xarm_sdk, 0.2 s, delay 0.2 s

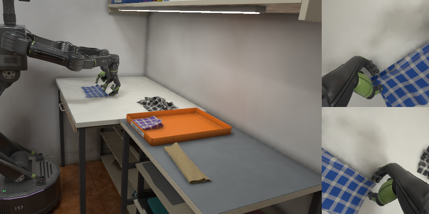R 569 -120 832, -58 -2 -81, 81 -1 -58, 33, tips 15 22 124, 24 70 126, 6 70 125, -10 41 63, -21 39 58. L 567 124 830, -60 0 -80, -80 -2 60, 33, tips 15 -23 124, 24 -70 126, 6 -71 125, -10 -41 62, -21 -39 59. Base. Camera 141 -1862 1318, 41 86 -30, 91 -41 7
right.set_servo_cartesian([568.8, -119.8, 832.0, -144.5, 1.0, 90.3])
right.set_gripper_position(291)
right.move_thumb(15.1, 22.3, 124.4)
right.move_index(23.7, 70.1, 125.5)
right.move_middle(6.3, 70.2, 125.0)
right.move_ring(-9.8, 40.8, 62.8)
right.move_little(-21.1, 39.3, 58.1)
left.set_servo_cartesian([566.8, 124.3, 829.5, 143.5, 0.4, -89.0])
left.set_gripper_position(291)
left.move_thumb(14.7, -22.5, 124.2)
left.move_index(23.6, -70.3, 125.6)
left.move_middle(6.4, -70.5, 124.9)
left.move_ring(-9.9, -40.7, 62.4)
left.move_little(-21.5, -38.8, 58.6)
base.move(0.0, 0.0, 0.0)

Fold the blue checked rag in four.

right.set_servo_cartesian([579.1, -119.3, 842.4, -151.6, 1.0, 90.7])
right.set_gripper_position(305)
right.move_thumb(15.2, 22.1, 124.4)
right.move_index(23.2, 71.0, 125.4)
right.move_middle(6.2, 71.0, 125.1)
right.move_ring(-9.8, 40.7, 65.5)
right.move_little(-20.8, 39.4, 58.4)
left.set_servo_cartesian([577.7, 124.1, 839.5, 150.8, 0.6, -89.0])
left.set_gripper_position(312)
left.move_thumb(14.7, -21.2, 124.1)
left.move_index(23.5, -71.6, 125.6)
left.move_middle(6.4, -71.4, 124.9)
left.move_ring(-9.9, -40.7, 65.4)
left.move_little(-21.1, -38.8, 59.2)
base.move(0.1, -0.2, 0.0)
